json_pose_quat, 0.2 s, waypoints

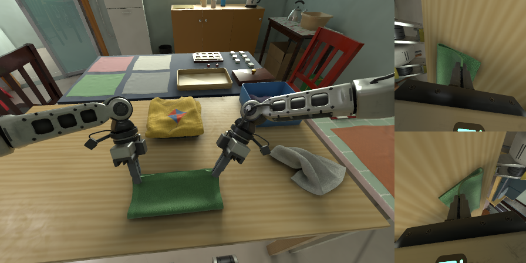R 361 -90 801, -40 53 -75, -87 2 49, 3. L 364 144 801, -49 -9 -87, 87 -2 -49, 3. Base. Head -6 46. Camera 120 -8 1233, 69 -7 -72, -10 -99 0
{"right": {"position": [0.361, -0.090, 0.801], "rotation": [0.017, -0.602, 0.714, 0.357], "gripper": 0.003}, "left": {"position": [0.364, 0.144, 0.801], "rotation": [0.145, -0.681, -0.686, 0.212], "gripper": 0.003}, "base": [0.000, 0.000, 0.000], "head": [-0.101, 0.798]}

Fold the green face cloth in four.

{"right": {"position": [0.372, -0.088, 0.794], "rotation": [0.003, -0.596, 0.715, 0.365], "gripper": 0.000}, "left": {"position": [0.371, 0.145, 0.792], "rotation": [0.158, -0.677, -0.684, 0.223], "gripper": 0.000}}
